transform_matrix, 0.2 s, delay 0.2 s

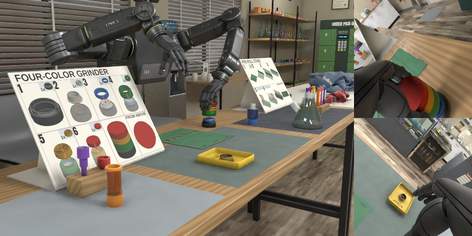R 457 -340 247, 0 0 -100, 100 0 0, 81, tips 13 -10 103, 18 89 104, 3 89 105, -11 90 102, -24 88 86. L 376 33 82, 0 0 -100, 29 96 0, 52, tips 13 -9 104, 18 -74 105, 2 -74 105, -11 -68 102, -23 -70 92. Base. Camera 1129 -1309 319, -55 81 -18, 83 56 0
right matrix: 0.000 1.000 -0.002 0.457 1.000 0.000 0.001 -0.340 0.001 -0.002 -1.000 0.247; gripper: 0.081; thumb: 0.013 -0.010 0.103; index: 0.018 0.089 0.104; middle: 0.003 0.089 0.105; ring: -0.011 0.090 0.102; little: -0.024 0.088 0.086
left matrix: -0.957 0.289 -0.003 0.376 0.289 0.957 -0.001 0.033 0.003 -0.002 -1.000 0.082; gripper: 0.052; thumb: 0.013 -0.009 0.104; index: 0.018 -0.074 0.105; middle: 0.002 -0.074 0.105; ring: -0.011 -0.068 0.102; little: -0.023 -0.070 0.092
base: 0.000 0.000 0.000

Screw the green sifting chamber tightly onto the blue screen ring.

right matrix: 0.000 1.000 -0.003 0.456 1.000 0.000 0.001 -0.340 0.001 -0.003 -1.000 0.247
left matrix: -0.957 0.291 -0.002 0.375 0.291 0.957 -0.002 0.034 0.001 -0.002 -1.000 0.068; gripper: 0.037; thumb: 0.013 -0.033 0.100; index: 0.017 -0.061 0.106; middle: 0.004 -0.064 0.104; ring: -0.011 -0.066 0.102
